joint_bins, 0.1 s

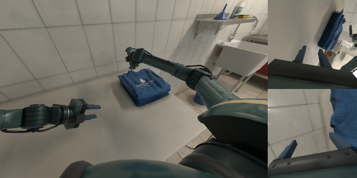R joints 71 46 -66 81 29 -50 -40, 719 -325 1012, 89 -12 -44, -44 0 -90, 110. L joints 111 30 -133 115 -130 6 -42, 442 -10 914, 26 -72 -64, 21 -61 77, 41. Torso joints 358. Base. Head -28 40. Camera 104 -40 1296, 68 -36 -64, -47 -88 0

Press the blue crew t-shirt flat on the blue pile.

129 122 128 125 125 125 130 254 128 128 128 128 128 128 128 96 128 128 128 128 128 128
